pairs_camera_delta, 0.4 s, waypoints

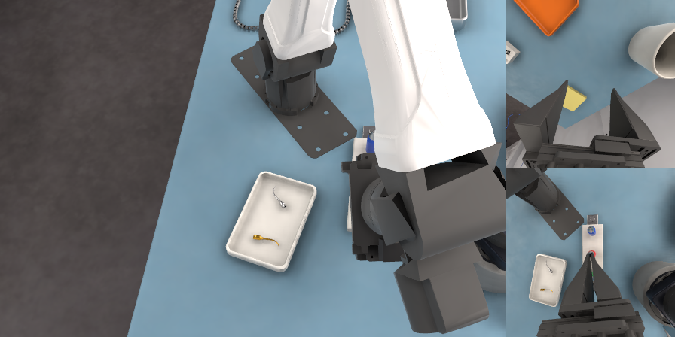R 130 -5 668, 4 4 100, 100 -5 -4, 4. L 63 418 333, 11 55 83, 52 68 -52, 75. Camera 1470, -7 -55 -83

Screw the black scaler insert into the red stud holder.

R: position x=-4 y=-1 z=+1 rotation rx=+2.2 ry=+19.8 rz=+30.1 grip=-4 | L: position x=+0 y=+0 z=+0 rotation rx=+0.0 ry=+0.0 rz=+0.1
